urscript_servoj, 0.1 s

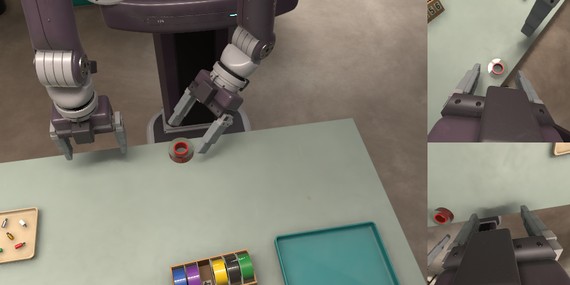R joints 11 23 26 113 0 18 -11, 375 -252 58, 0 0 -100, 0 -100 0, 94. L joints -28 33 31 122 -29 -51 -4, 362 -69 48, 36 -62 -70, -87 -50 0, 79. Torso joints 682. Camera 854 -101 727, -56 9 -82, 16 99 0
servoj([0.1967, 0.4026, 0.4525, 1.9774, -0.0002, 0.3093, -0.1966]) # right
rq_move(0) # right
servoj([-0.4959, 0.5745, 0.5397, 2.1323, -0.4978, -0.8908, -0.0775]) # left
rq_move(41) # left
set_torso([0.682])

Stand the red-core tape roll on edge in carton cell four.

servoj([-0.5120, 0.6285, 0.5464, 2.0782, -0.4807, -0.8968, -0.0792]) # left
rq_move(68) # left
